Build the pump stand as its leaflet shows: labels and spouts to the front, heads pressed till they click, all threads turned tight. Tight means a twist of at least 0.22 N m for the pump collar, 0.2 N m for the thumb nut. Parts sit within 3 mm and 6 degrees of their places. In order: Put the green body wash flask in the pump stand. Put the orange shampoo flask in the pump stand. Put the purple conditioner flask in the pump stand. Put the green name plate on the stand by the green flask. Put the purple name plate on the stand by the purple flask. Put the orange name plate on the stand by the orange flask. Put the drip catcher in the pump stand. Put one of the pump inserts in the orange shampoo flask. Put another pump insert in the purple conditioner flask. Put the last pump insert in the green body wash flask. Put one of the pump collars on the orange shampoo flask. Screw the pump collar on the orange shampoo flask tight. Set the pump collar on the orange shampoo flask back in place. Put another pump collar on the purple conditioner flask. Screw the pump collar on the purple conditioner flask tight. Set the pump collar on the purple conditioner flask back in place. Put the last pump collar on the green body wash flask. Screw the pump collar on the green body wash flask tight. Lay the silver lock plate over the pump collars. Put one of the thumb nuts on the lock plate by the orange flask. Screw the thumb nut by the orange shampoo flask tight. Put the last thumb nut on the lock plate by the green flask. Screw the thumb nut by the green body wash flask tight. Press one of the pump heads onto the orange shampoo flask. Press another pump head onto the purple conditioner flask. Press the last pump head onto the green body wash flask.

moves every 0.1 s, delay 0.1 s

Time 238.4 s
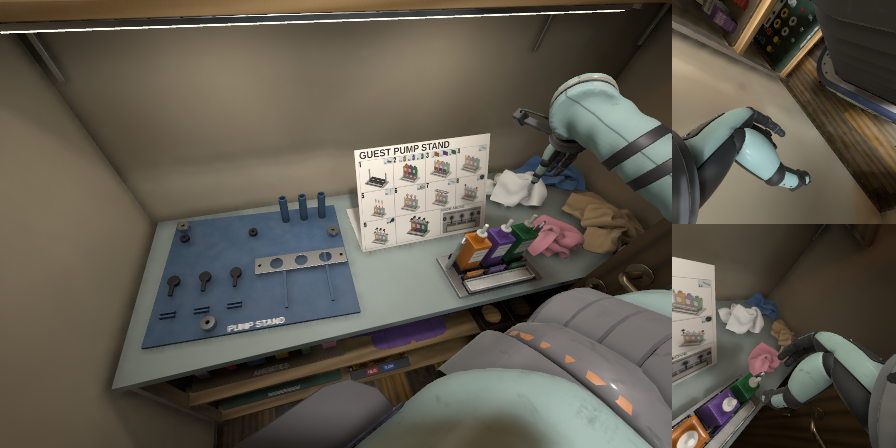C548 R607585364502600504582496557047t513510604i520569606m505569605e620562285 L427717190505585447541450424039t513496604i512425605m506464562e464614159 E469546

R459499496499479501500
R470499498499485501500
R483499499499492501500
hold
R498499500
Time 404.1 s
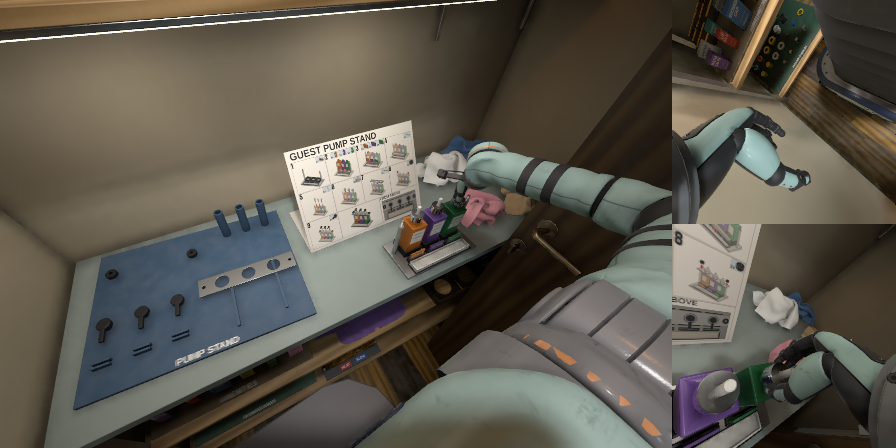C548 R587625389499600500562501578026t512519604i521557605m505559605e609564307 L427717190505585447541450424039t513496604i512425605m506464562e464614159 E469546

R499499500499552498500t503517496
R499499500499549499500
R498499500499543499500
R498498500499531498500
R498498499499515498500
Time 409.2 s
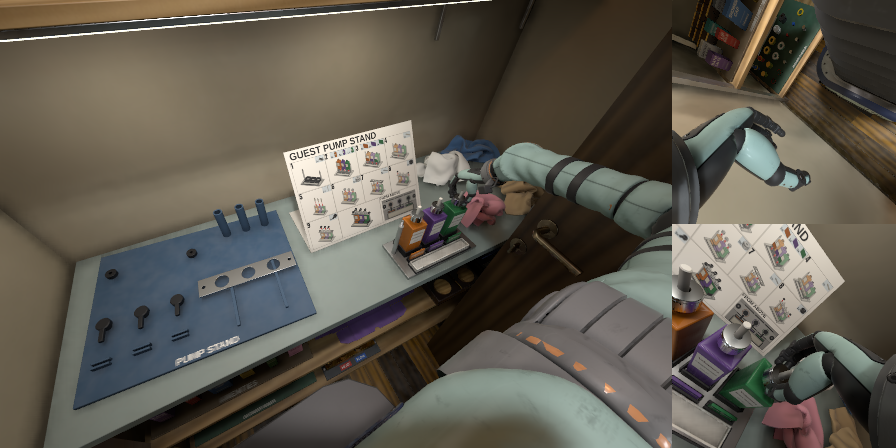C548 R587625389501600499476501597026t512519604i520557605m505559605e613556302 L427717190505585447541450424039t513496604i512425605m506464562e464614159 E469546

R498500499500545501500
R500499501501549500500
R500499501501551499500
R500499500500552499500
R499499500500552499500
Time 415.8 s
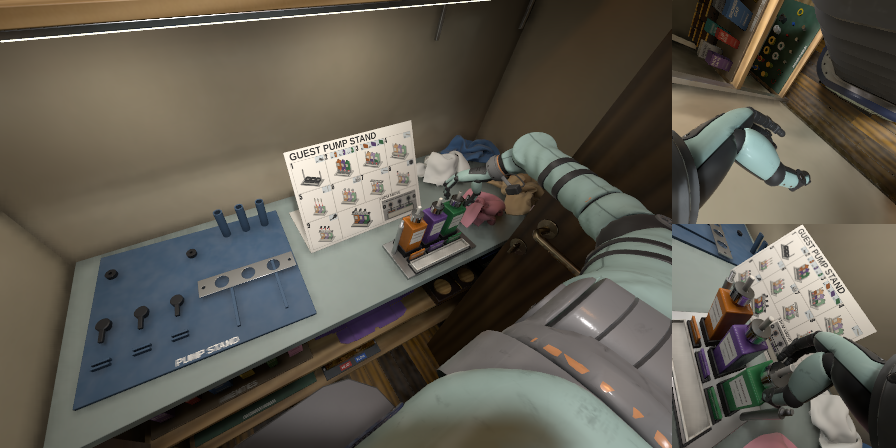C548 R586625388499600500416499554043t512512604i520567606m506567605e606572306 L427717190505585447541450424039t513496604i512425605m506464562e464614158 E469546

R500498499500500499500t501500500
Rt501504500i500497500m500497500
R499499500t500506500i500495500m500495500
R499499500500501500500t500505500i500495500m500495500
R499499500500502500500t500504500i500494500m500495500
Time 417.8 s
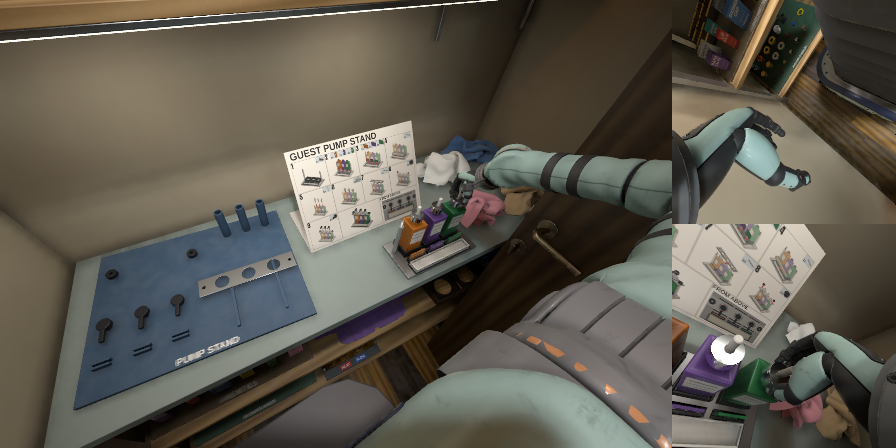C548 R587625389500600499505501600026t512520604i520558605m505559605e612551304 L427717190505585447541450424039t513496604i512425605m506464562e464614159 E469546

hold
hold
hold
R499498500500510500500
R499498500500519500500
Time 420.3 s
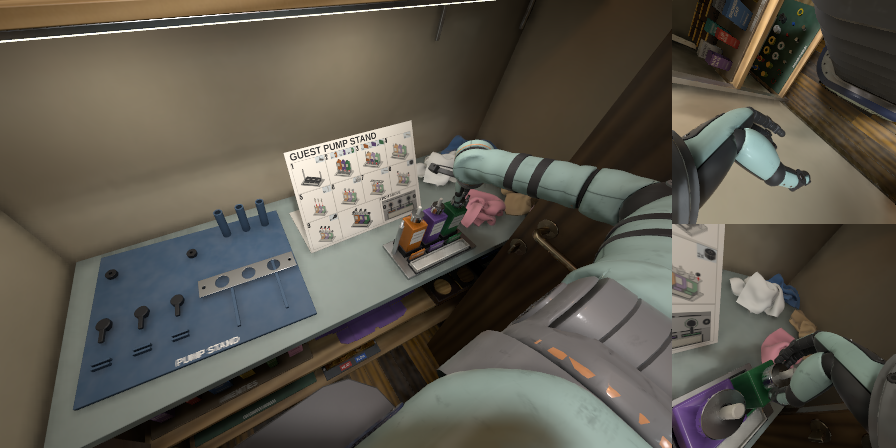C548 R587625389500600500566500575031t506518604i521559605m506562606e608560309 L427717190505585447541450424039t513496604i512425605m506464562e464614159 E469546

R499489500t504490500i499511500m500509500
R499479500t504493501i499509500m499506500
R496466499t504497501i499504500m499502500
R491457497500499500500i500501500
R480463494499496500500
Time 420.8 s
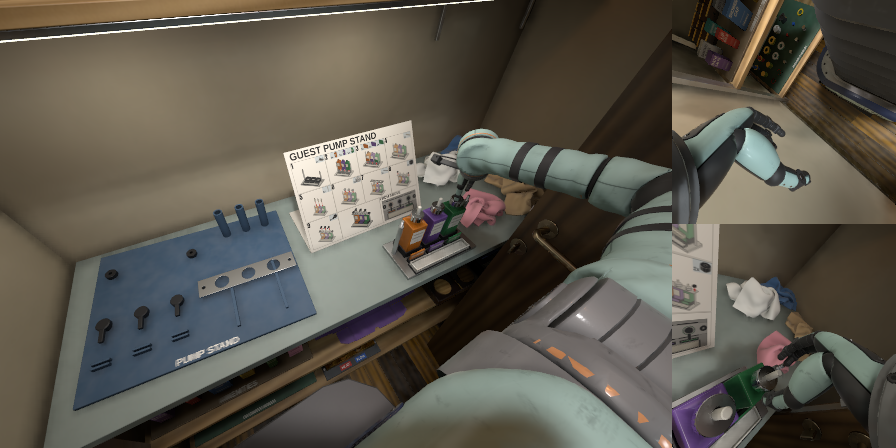C548 R586614388500600500566500575048t511509605i520569605m505569606e608550309 L427717190505585447541450424039t513496604i512425605m506464562e464614158 E469546

R469476491499493500500
R458491489500491500500
R450504487500489500500
R448510486499488500500t501500500
R447511485499488501500
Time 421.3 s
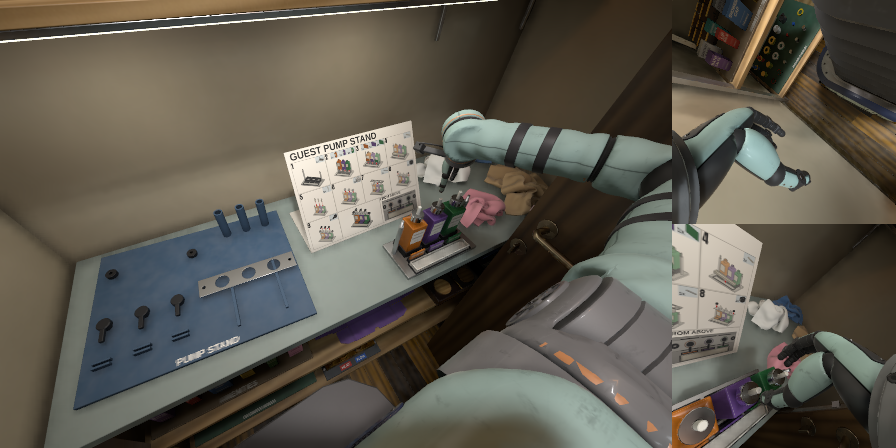C548 R565608383501600500553500585047t512509605i520569605m505569606e606554313 L427717190505585447541450424039t513496604i512425605m506464562e464614159 E469546

R447512485500488501500
R447512485500488500500
R447511485500488500500
R447511485500488501500
R447512486500489501500
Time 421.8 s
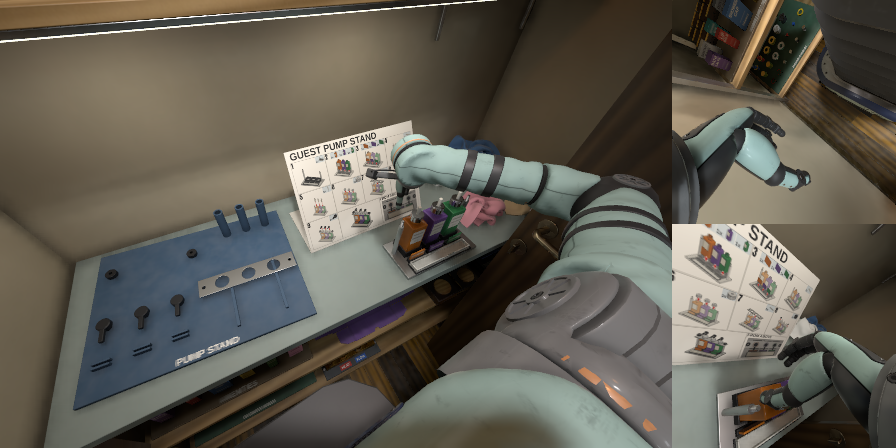C548 R537615375501600500533500594047t513509605i520569605m505569606e595570321 L427717190505585447541450424039t513496604i512425605m506464562e465614159 E469546

R448512486500489501500
R448511485500488500500
R448511485500488500500
R448512485500488501500
R448512485500488501500
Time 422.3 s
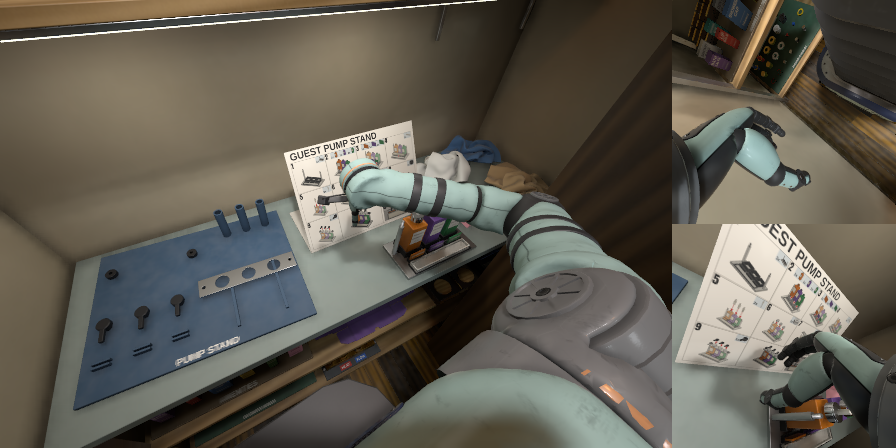C548 R508622367501600500511500599047t513509605i520569605m505569606e576584327 L427717190505585447541450424039t513496604i512425605m506464562e465614159 E469546

R448511485500488501500
R448511485500488501500
R448511485500489501500
R449511485500489500500
R449512485500488501500
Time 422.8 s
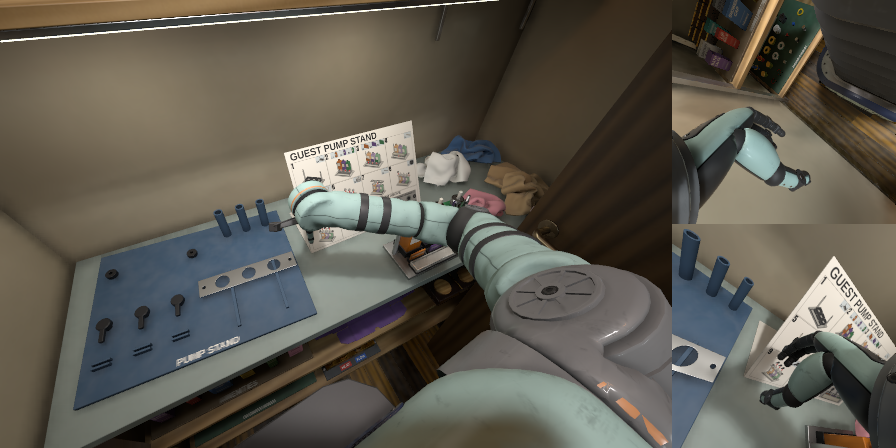C548 R480630359501600500489500599047t513509605i520569605m505569606e554592329 L428718190505585447541450424039t513496604i512425605m506464562e465614159 E469546

R449512485500488501500
R450513485500488501500e461502498
R450514486500489501500e461499497
R455515488500490501500
R462517489500491501500
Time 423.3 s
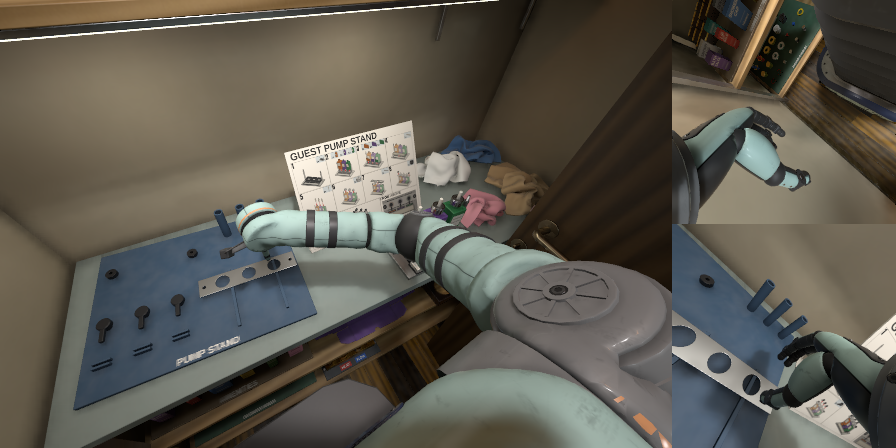C548 R452638351501600499468501595047t513509605i520569605m505569606e532593326 L428718190505585447541450424039t513496604i512425605m506464562e465614159 E469546

R475516492500494501500
R487513496500497501500
R496509499
R500505500500499501500
hold
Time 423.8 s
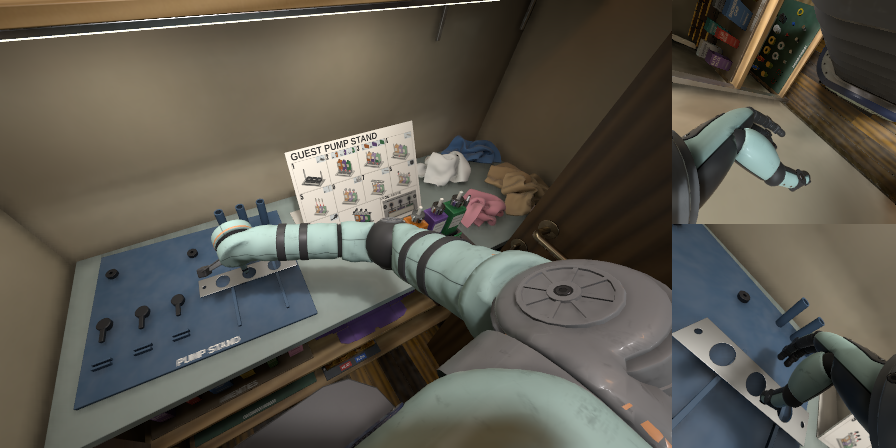C548 R442645348501600500460501592047t513509605i520569605m505569606e526594324 L428718190505585447541450424039t513496604i512425605m506464562e465614159 E469546

hold
hold
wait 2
R502499500
R503499501
hold
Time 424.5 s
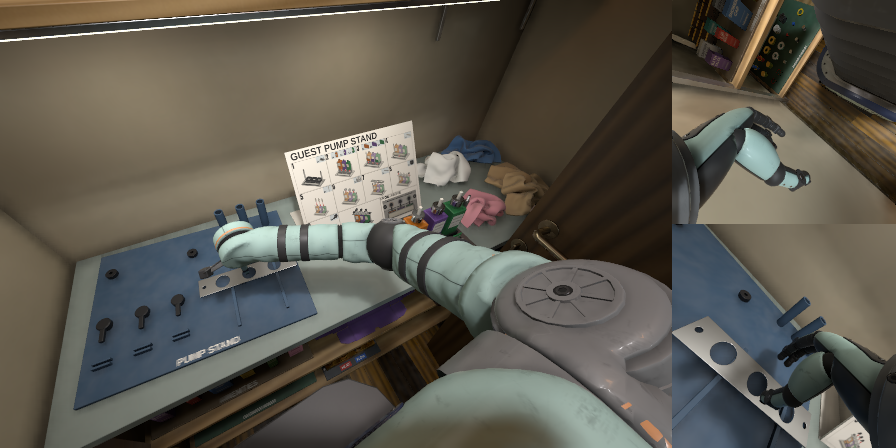C548 R442646348500600500460500592047t513509605i520569605m505569606e527595324 L428718190505585447541450424039t513496604i512425605m506464562e465614159 E469546

hold
hold
R501507499t500494500i500506500m500506500
R501515499501500500500t500493500i500508500m500508500
R501518500i500506500
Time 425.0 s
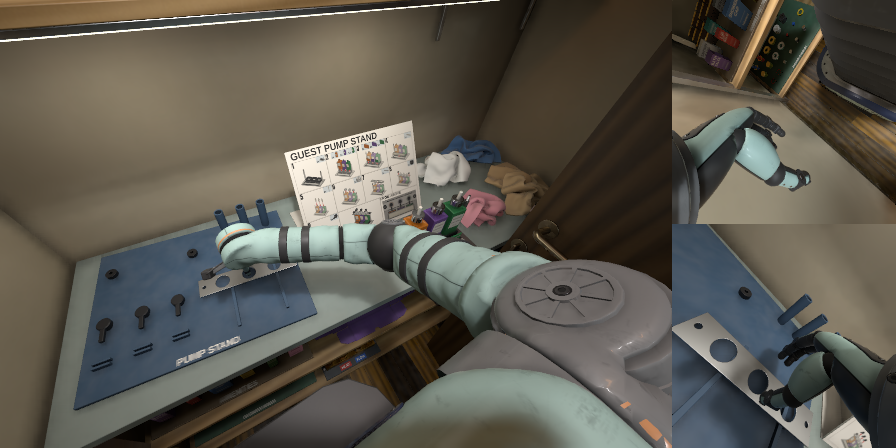C548 R442649348500600500460500592056t513505605i520574606m505574606e526596323 L428718190505585447541450424039t513496604i512425605m506464562e465614159 E469546

R501519500
R501518499
R501514499
R500508500
R500504500e498499501
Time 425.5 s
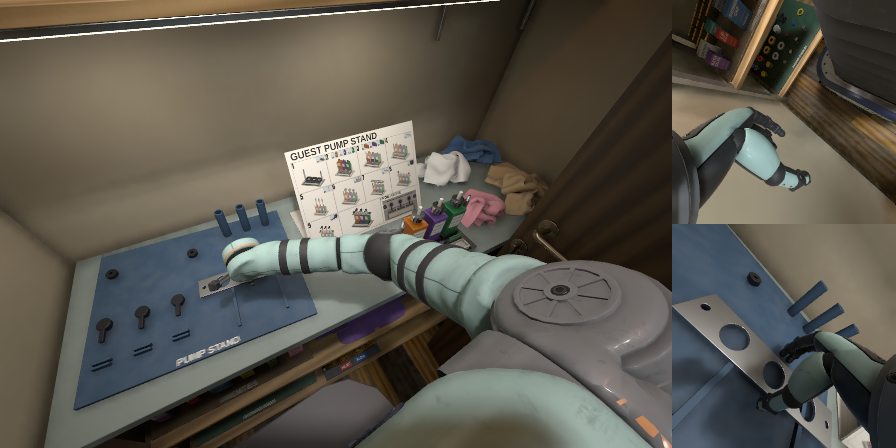C548 R442658348500600500460500592061t513503605i520576606m505577606e525598320 L428718190505585447541450424039t513496604i512425605m506464562e465614159 E469546

Re499498502
R501499500
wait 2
Rt500503500i500496500m500495500
R501499500
Rt500503500i500496500m500495500
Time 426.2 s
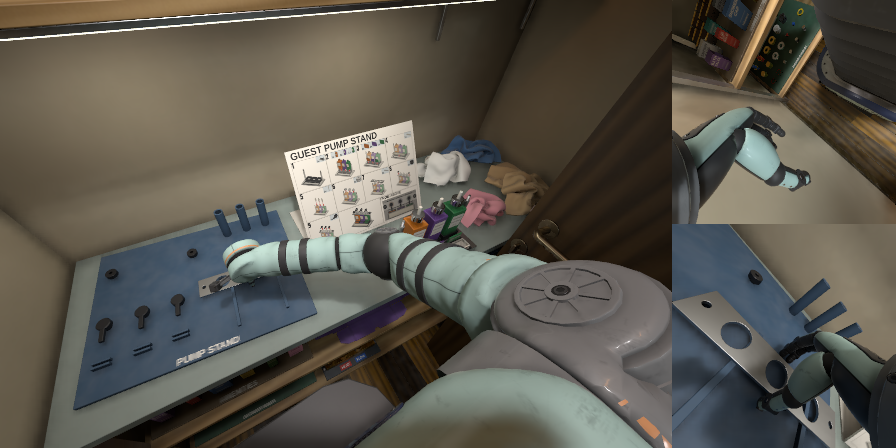C548 R442659348500600500460500592058t513504605i520574606m505574606e525598321 L428717190505585447541450424039t513496604i512425605m506464562e465614158 E469546

Rt500503500i500496500m500495500
Rt500503500i500496500m500495500
Rt500503500i500496500m500500499
Rt500503500i500501500
Rt500501500i500499500m500497500
Rt500507500i499496500m500494500
Rt500512499i499493499m500492499
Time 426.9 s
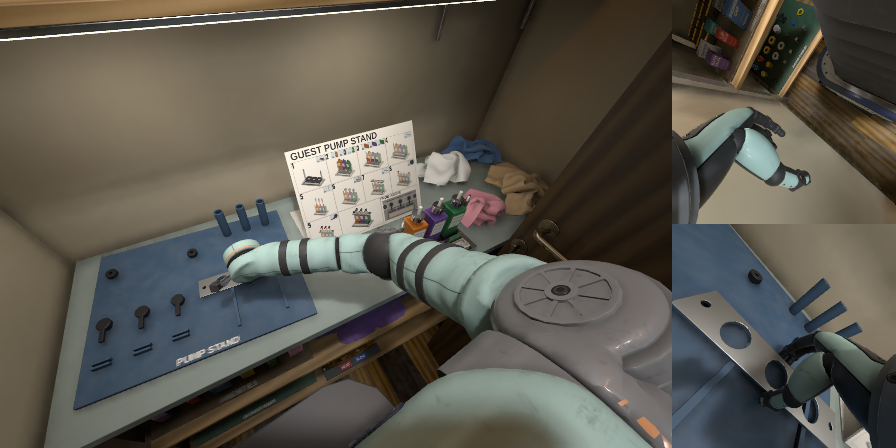C548 R443659348500600500460500592049t513508605i520569606m505569605e525598321 L428717190505585447541450424039t513496604i512425605m506464562e465614158 E469546

Rt501513499
Rt501514498i500492499m500492498
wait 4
R500496499
R500492499
R501485500
R501478500
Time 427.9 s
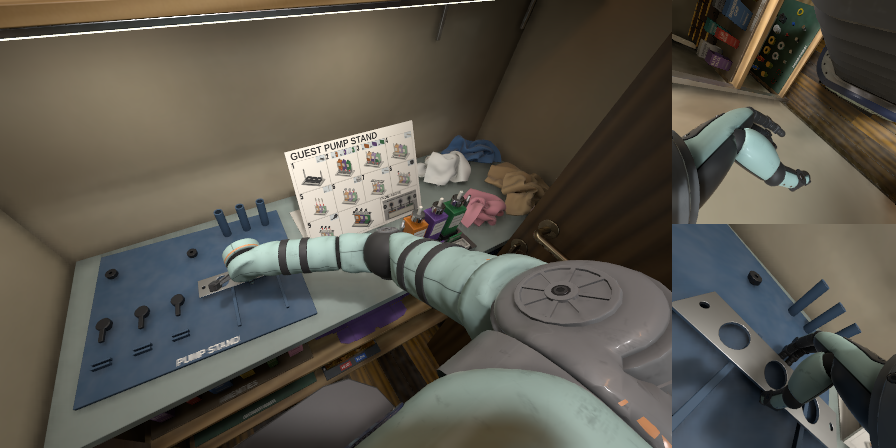C548 R443656348500600500460500592047t513508604i520568605m506568605e526597321 L428717190505585447541450424039t513496604i512425605m506464562e465613158 E469546

R501476499
R501478499
R501484499
R500490500
hold
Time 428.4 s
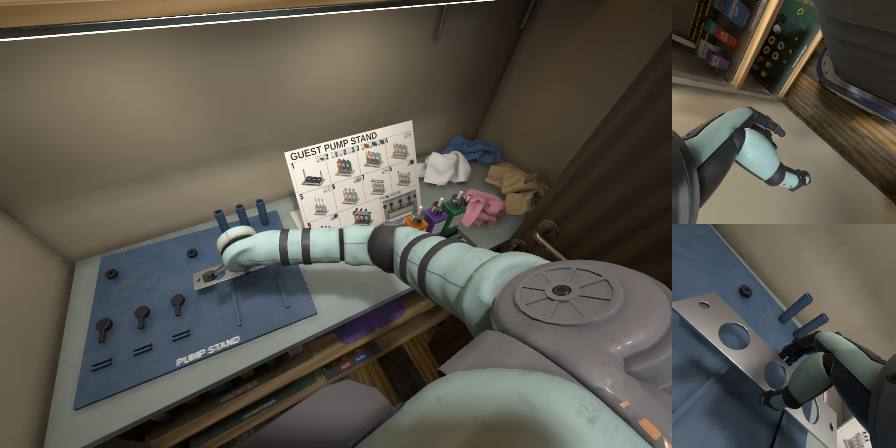C548 R443648348500600500460500592047t513508604i521568605m506568605e527595323 L428717190505585447541450424039t513496604i512425605m506464562e465614158 E469546

hold
R501497499
hold
hold
R501488499
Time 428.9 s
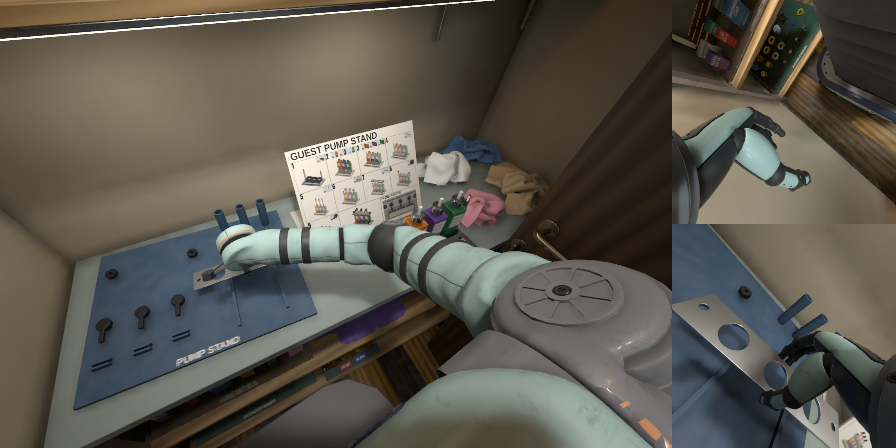C548 R443648348500600500460500592047t513508604i521568605m506568605e527595323 L428717190505585447541450424039t513496604i512425605m506464562e465614158 E469546

R500477499
R500464500e501488508
R501454500e501484511
R505448501e503483512
R509446505e505483513
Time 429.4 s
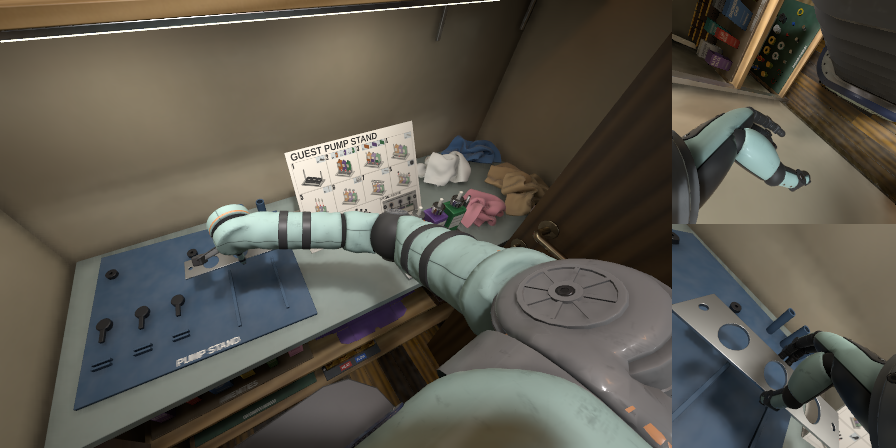C548 R443629349500600500460499592047t513508604i521568605m506568605e528590328 L428718190505585447541450424039t513496604i512425605m506464562e465614158 E469546

R518450512e513483514
R528458519e523484514
R537470524e533487512
R542481528500500500500e539490509
R545490529499499500500e543492506
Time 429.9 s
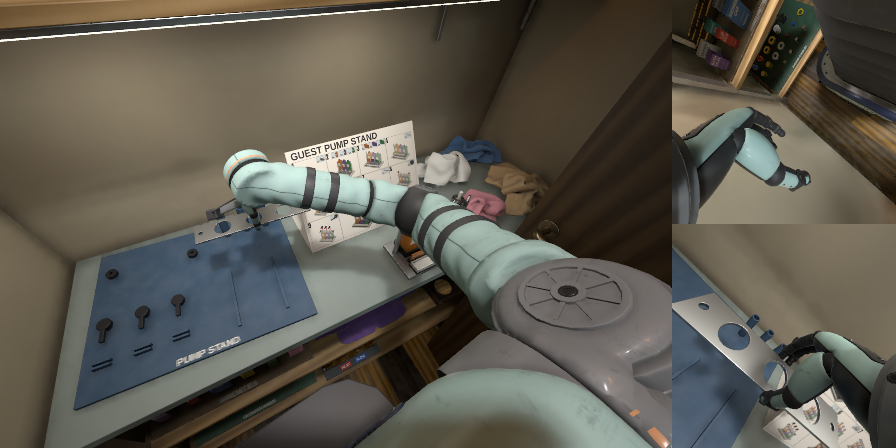C548 R459610359499600501460499592047t513508604i521568605m506568605e542582334 L428718190505585447541450424039t513496604i512425605m506464562e465614158 E469546

R546495529e544493503
R547496528500500500500e544493500
R547496526500500501500
R547496523
R549497521500499500500
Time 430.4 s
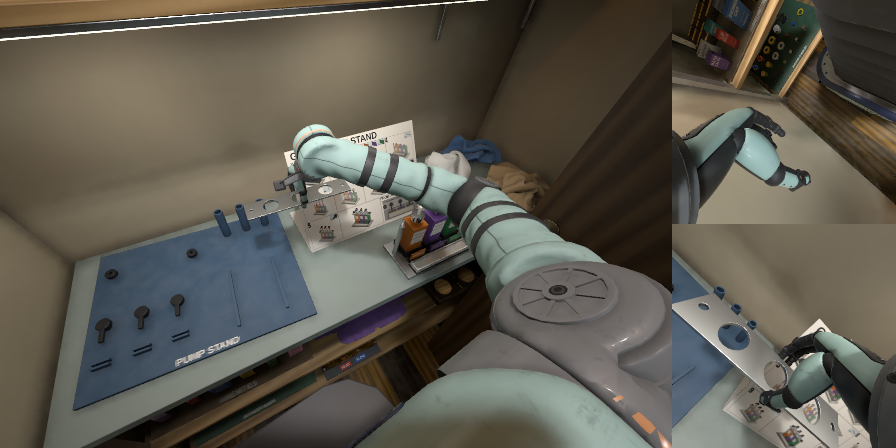C548 R484609374498600499459500591047t513508604i521568605m506568605e565578333 L428717190505585447541450424039t513496604i512425605m506464562e465613158 E469546

R550497520
R550496517
R551496514500500500500
R552496511500499500500
R553496508
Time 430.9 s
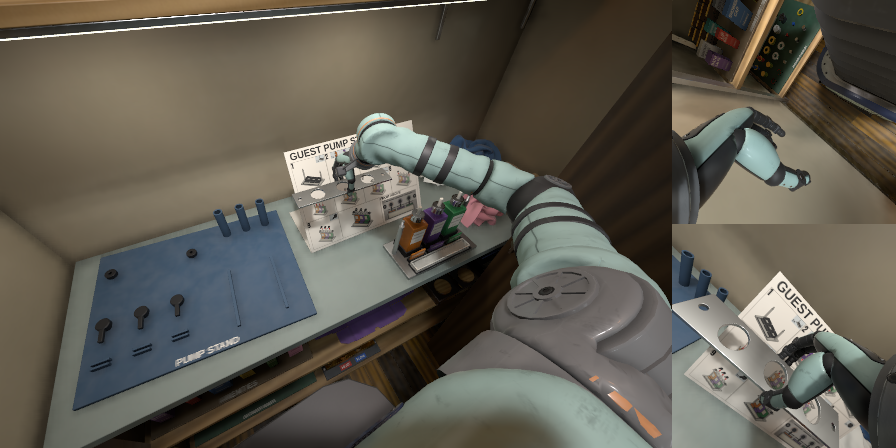C548 R512609384498600499457500590047t513508604i521568605m506568605e587571326 L427717190505585447541450424039t513496604i512425605m506464562e465613158 E469546

R553497505
R552497501500500500500
R553496497
R553496494499499500500
R552497493e526469472
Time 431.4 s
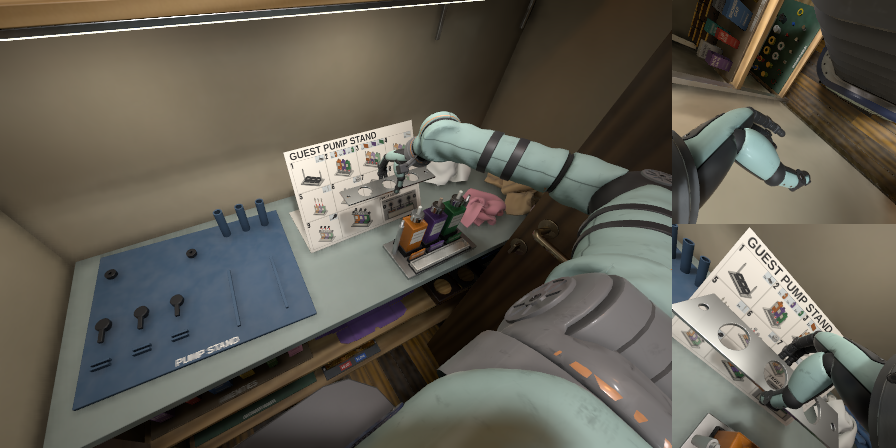C548 R541609384497600499456500590047t513508604i521568605m506568605e605557312 L427717190505585447541450424039t513496604i512425605m506464562e464613158 E469546

R552498493
R551499494500500500500
R546503494500499500500
R540506495
R527509497
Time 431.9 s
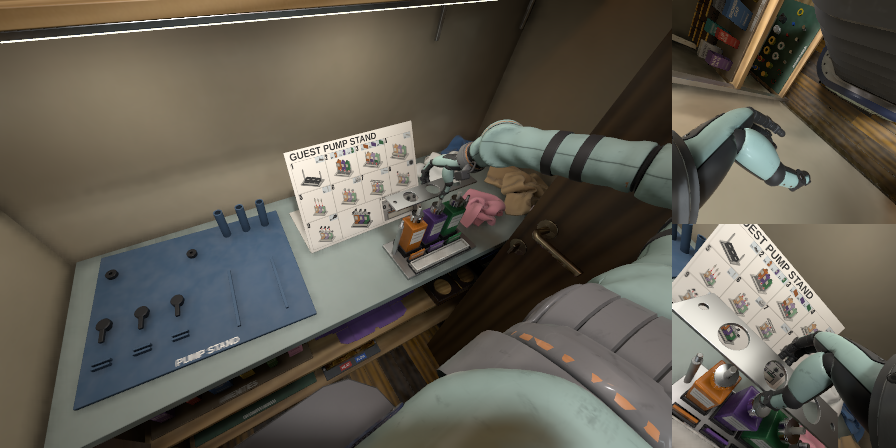C548 R568611382496600499455499589047t513508604i521568605m506568605e614547300 L427718190505585447541450424039t513496604i512425605m506464562e464614159 E469546

R514510498
R505506498
R500503499
hold
hold
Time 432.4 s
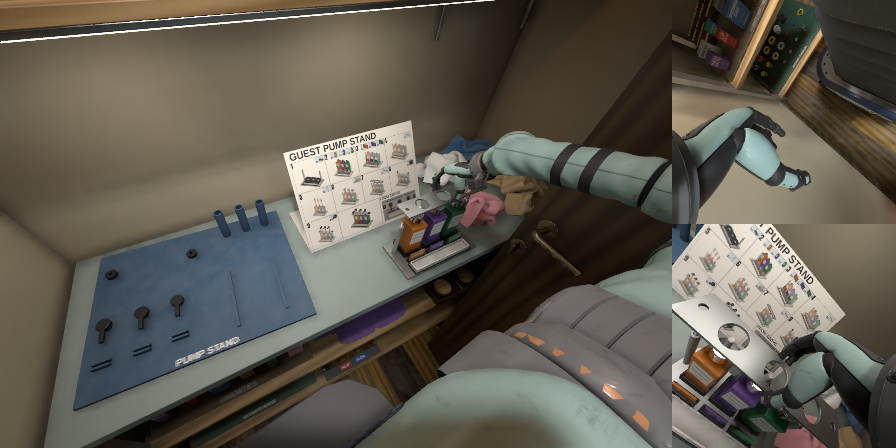C548 R572615381497600499455499589047t513508604i521568605m506568605e615550298 L427717190505585447541450424039t513496604i512425605m506464562e464614158 E469546

hold
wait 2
R498497499
hold
R498497499
hold
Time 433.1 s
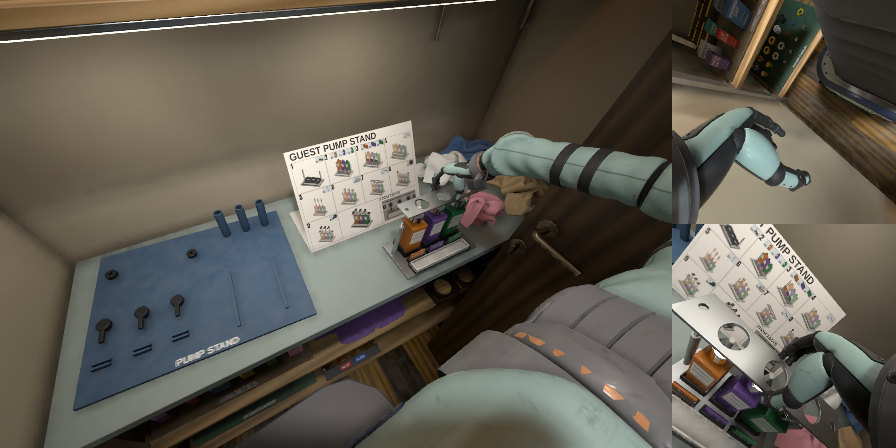C548 R571615381497600499455500589047t513508604i521568605m506568605e615550298 L427717190505585447541450424039t513496604i512425605m506464562e464614158 E469546

hold
R498504501500499501500
R498511502
R498512502
R498510501
R499506500
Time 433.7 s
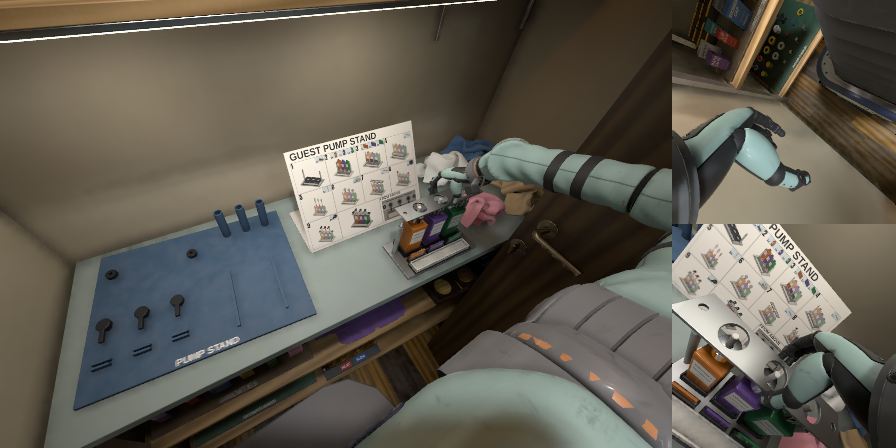C548 R571620382496600499454499589047t513508604i521568605m506568605e614555299 L427717190505585447541450424039t513496604i512425605m506464562e464614158 E469546

R499503499
hold
hold
hold
R499500499
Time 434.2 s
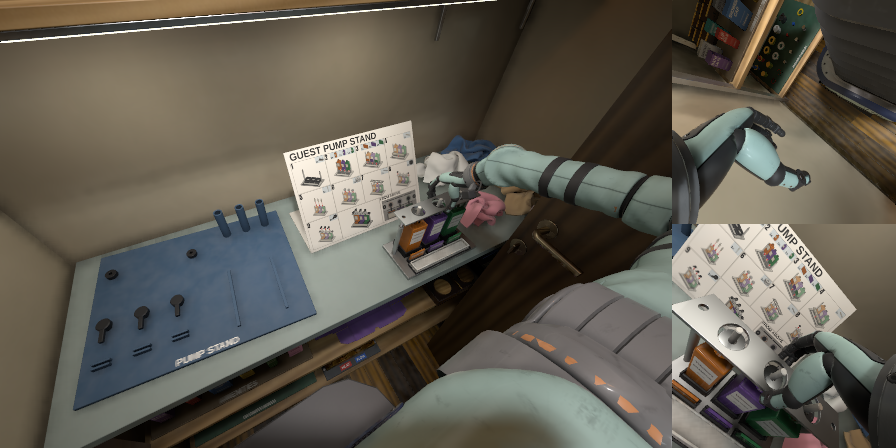C548 R571622382496600499454499589047t513508604i521568605m506568605e614556300 L427717190505585447541450424039t513496604i512425605m506464562e464614158 E469546

R499503499
R499502499
R499500499
hold
hold
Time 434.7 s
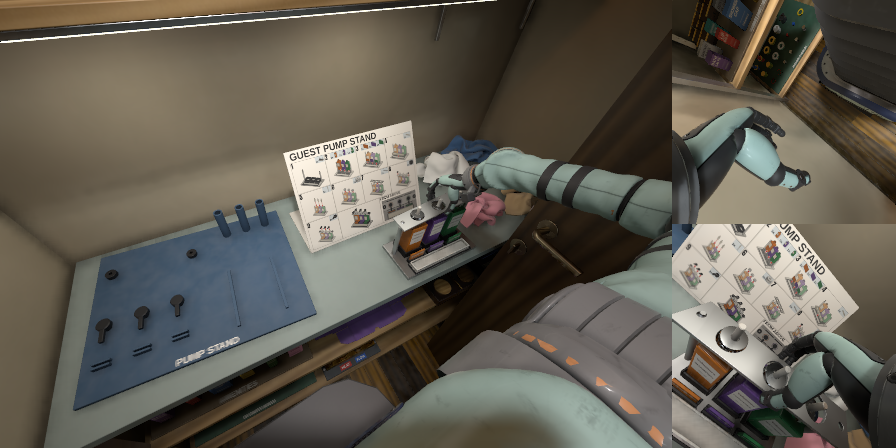C548 R571624382496600499454499589047t513508604i521568605m506568605e614558299 L427717190505585447541450424039t513496604i512425605m506464562e464614158 E469546

hold
hold
R499497500
R500497500499500500500
R500497501499500501500
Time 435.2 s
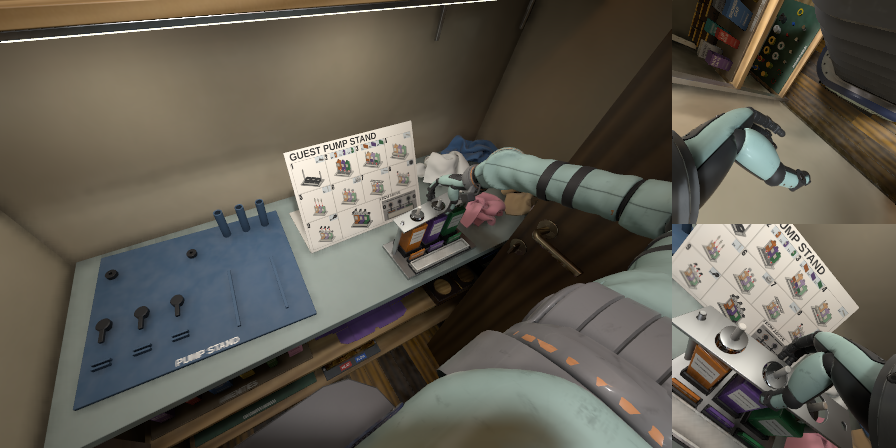C548 R571624382496600498454500589047t513508604i521568605m506568605e614558300 L427717190505585447541450424039t513496604i512425605m506464562e464614158 E469546

R499497501499500502500
R499498500499500502500
hold
R500498500500500501500
hold
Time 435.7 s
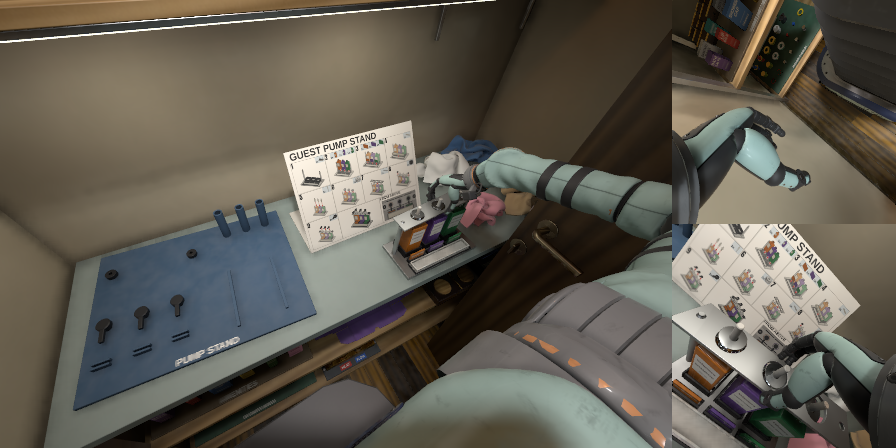C548 R571624382493600497454499589047t513508604i521568605m506568605e614559299 L427717190505585447541450424039t513496604i512425605m506464562e464614158 E469546

hold
R498497499
R498497498500501500500
R498497498
R498497499
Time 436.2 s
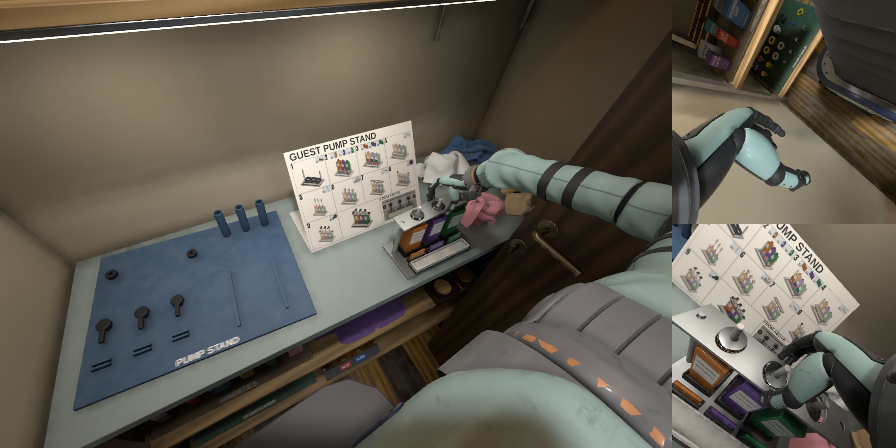C548 R571624382492600497455499589047t513508604i521568605m506568605e614559299 L427717190505585447541450424039t513496604i512425605m506464562e464614158 E469546

R498498499499500501500
hold
R499498500499500501500
R499499500499500501500
R499499499500500501500
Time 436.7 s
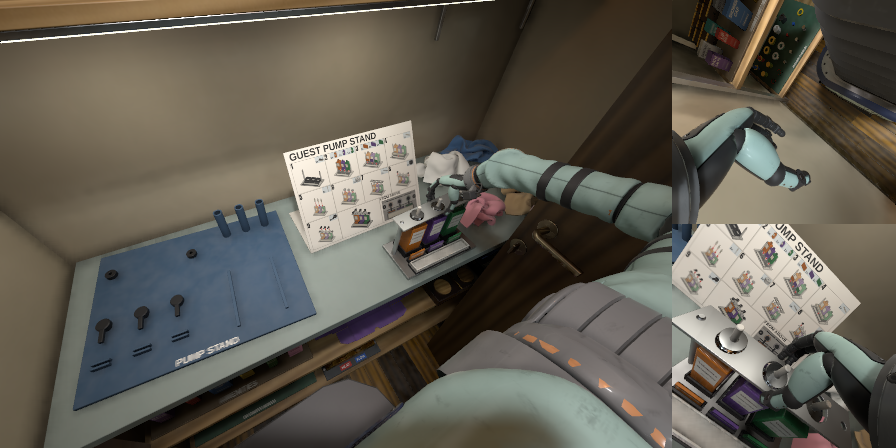C548 R571625382491599495455500589047t513508604i520568605m505568605e614560299 L427717190505585447541450424039t513496604i512425605m506464562e464614158 E469546

hold
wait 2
R499498500
R499500500499500501500
R499501500
R499501500500500501500
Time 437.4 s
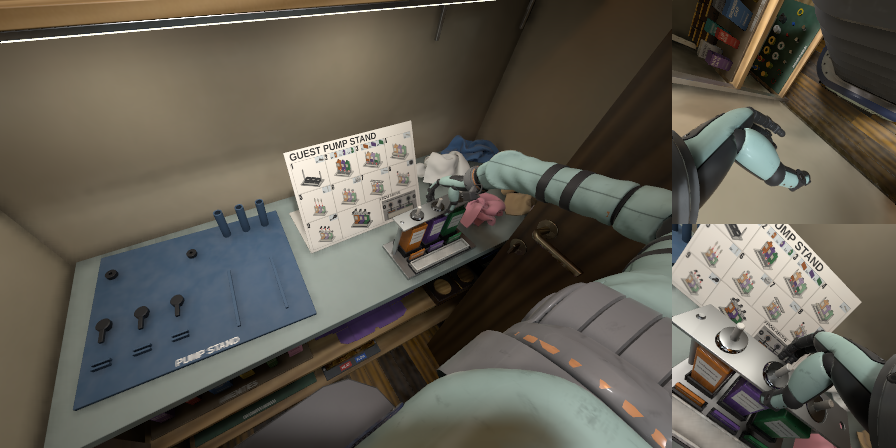C548 R571626382489599495455500589047t513508604i520568605m505568605e614562299 L427718190505585447541450424039t513496604i512425605m506464562e464614158 E469546

R499500500500500501500
hold
R499498499
R499499499500501500500
hold
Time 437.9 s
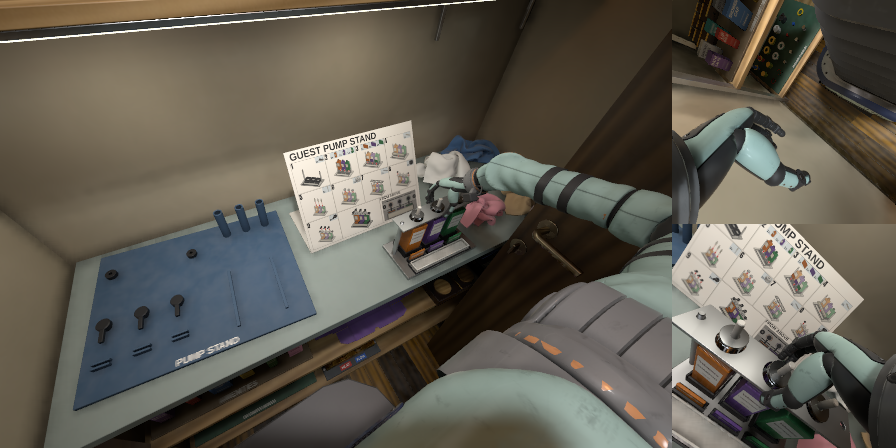C548 R571627382488599495455500589047t513508604i520568605m505568605e614563299 L427717190505585447541450424039t513496604i512425605m506464562e464614158 E469546

R499498500500499500500
Rt502514499i499494500m499492498
hold
hold
R499500499
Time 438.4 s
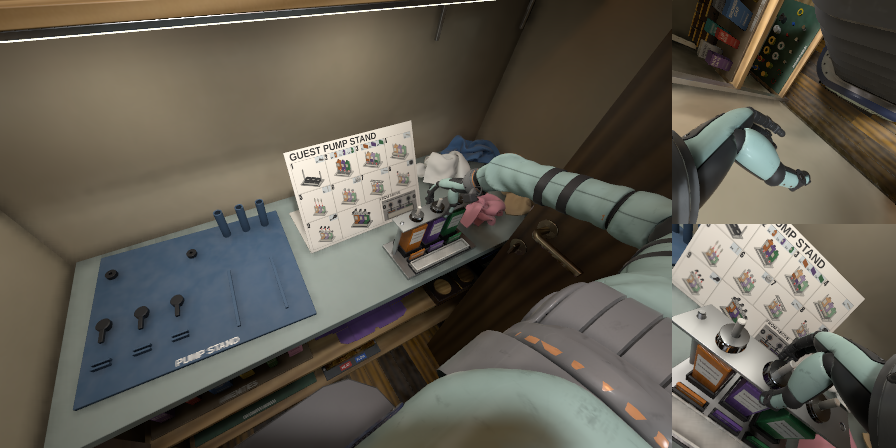C548 R571627382488599494455500589047t513508604i520568606m505568605e613563299 L427717190505585447541450424039t513496604i512425605m506464562e464614158 E469546

R499503499
R499504499
R498504499
R498502500
R499499500
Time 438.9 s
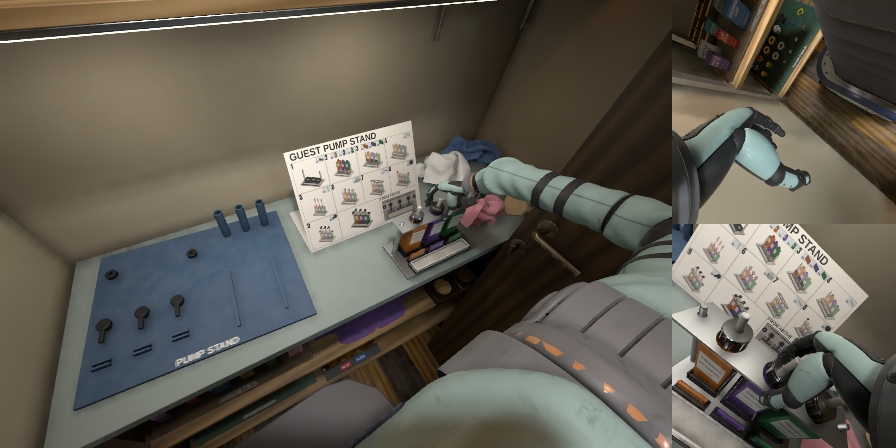C548 R571630382488599494455500589047t513508604i520568606m505568605e613566299 L427717190505585447541450424039t513496604i512425605m506464562e464614158 E469546

hold
hold
R499499500t500511500i500495500m500494499
R499499500500499500500t500504500i500498500m500498500
Rt500499500i500501500m500501500
Ri500502500m500501500
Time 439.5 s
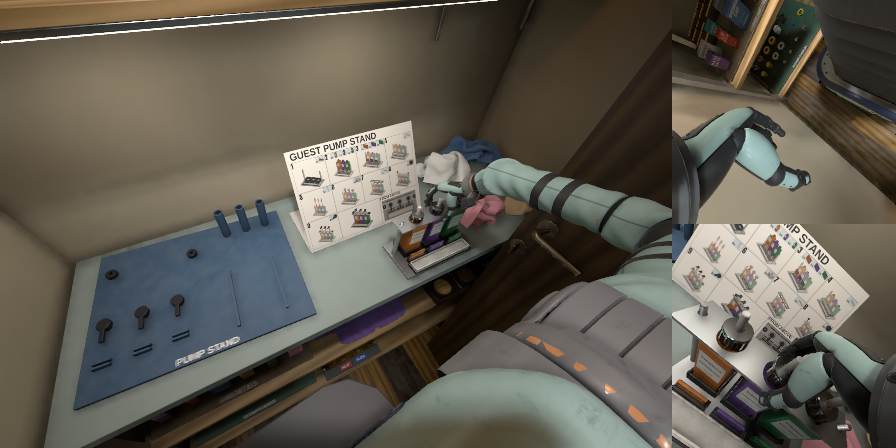C548 R571630382488599494454499589049t513507605i520568606m505568605e613566300 L427718190505585447541450424039t513496604i512425605m506464562e464614159 E469546

Rt500499500i500502500m500502500
R499498499t500498500i500503500m500503500
R499490499t500495500i500506500m500506500
R499480500i500506500m500506500
R499468500t500498500
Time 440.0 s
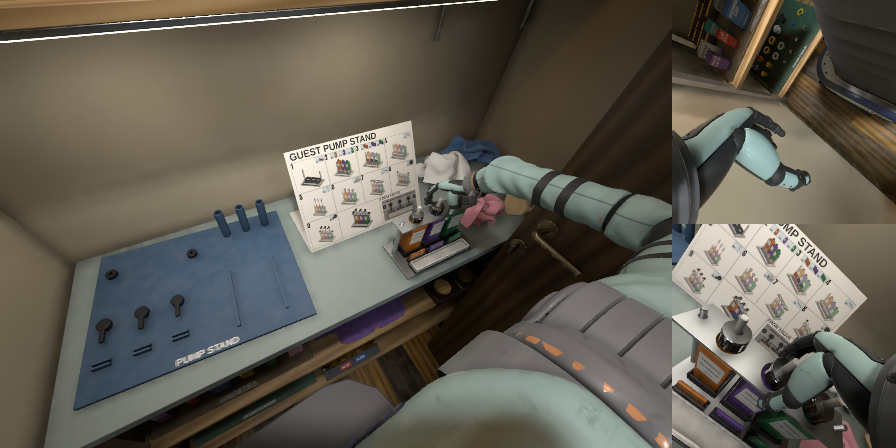C548 R571626382488599494454499589060t513502605i520575606m505574605e614563299 L427717190505585447541450424039t513496604i512425605m506464562e464614159 E469546

R499456500
R499450499
R499448500
R498448500
R498451500
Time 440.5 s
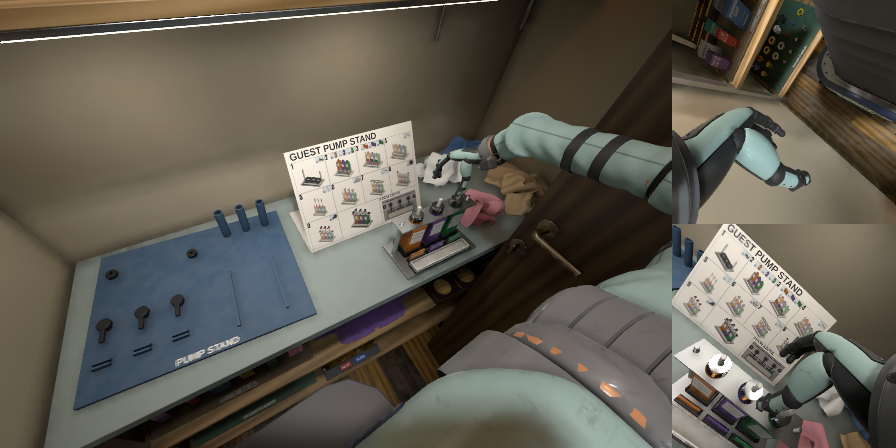C548 R571600382488599495454499589062t513502605i520577606m505576605e615547298 L427718190505585447541450424039t513496604i512425605m506464562e464614159 E469546

R499461500
R500471500
R499484500
R499494500
hold
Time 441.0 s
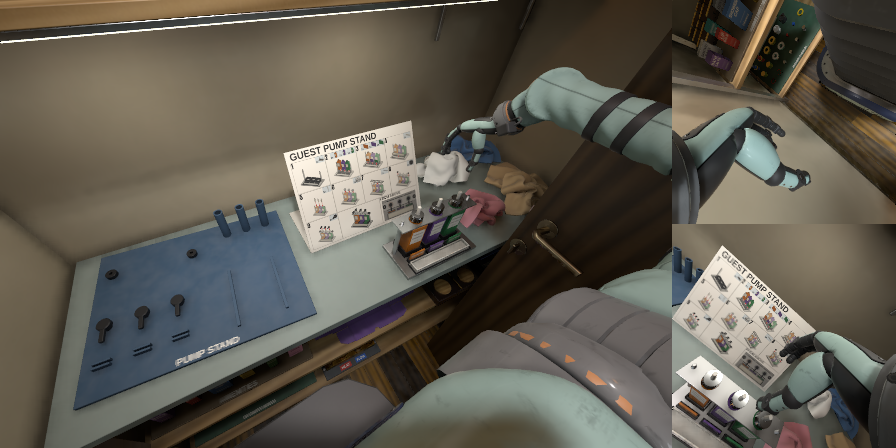C548 R571588382488599494454499589062t513502605i520577606m505576605e615544297 L427718190505585447541450424039t513496604i512425605m506464562e464614159 E469546

hold
hold
B500500504
B501501513
B501503524
B502504534
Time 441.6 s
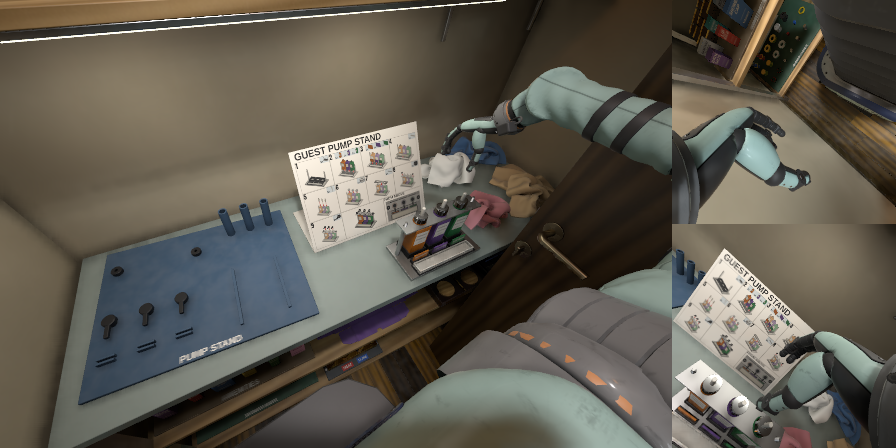C548 R571588382488599494454499589062t513502605i520577606m505576605e615544297 L427717190505585447541450424039t513496604i512425605m506464562e464614159 E469546

B503504542
B503505550
B503506558
B503507565
B503507570
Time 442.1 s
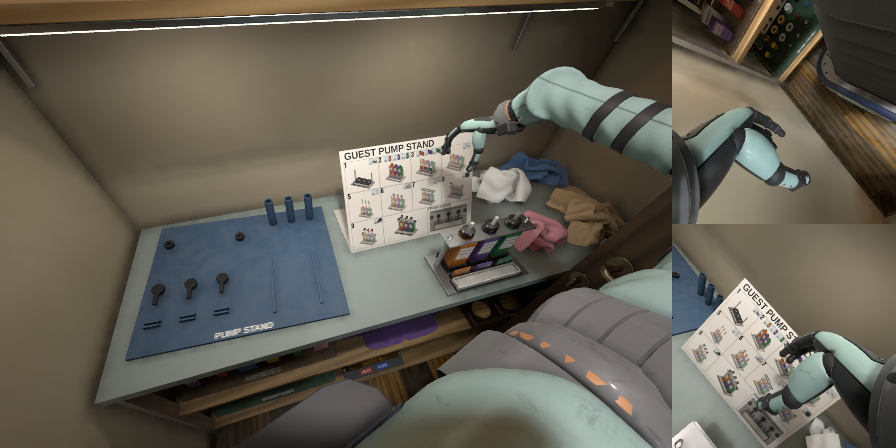C548 R571588382488599494454499589062t513502605i520577606m505576605e615544297 L427717190505585447541450424039t513496604i512425605m506464562e464614158 E469546

B504507574
B504508578
B504508580
B504508580
B505508579
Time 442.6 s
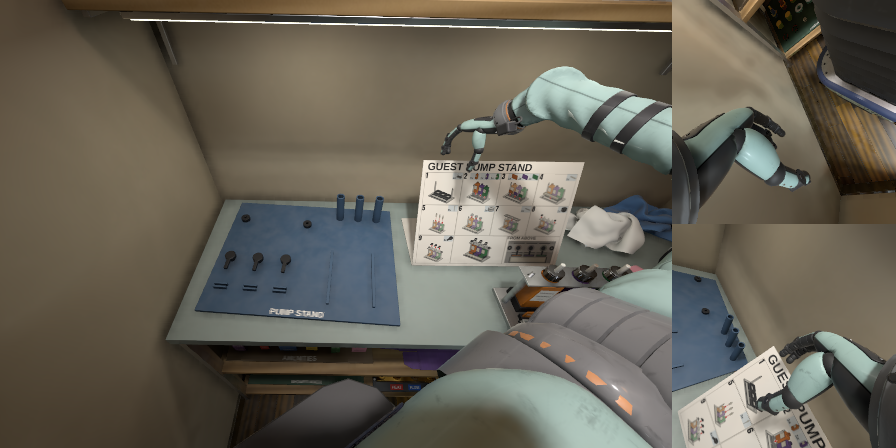C548 R571588382488599494454500589062t513502605i520577606m505576605e615544297 L427717190505585447541450424039t513496604i512425605m506464562e464614158 E469546

B504508577
B504508574
B504507570
B503506564
B503506557
